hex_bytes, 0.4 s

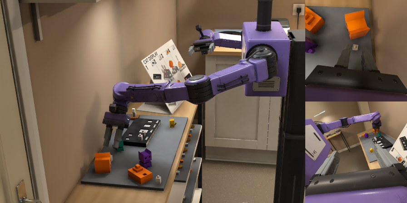R 211 619 2126, -28 7 -96, -94 19 29, 94. L -196 815 1552, -24 81 -53, -91 0 41, 32. Base. Camera 893, -2 38 92, 100 4 0

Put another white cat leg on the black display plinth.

8008008008008008000007DF8038D6800800800A83800800800
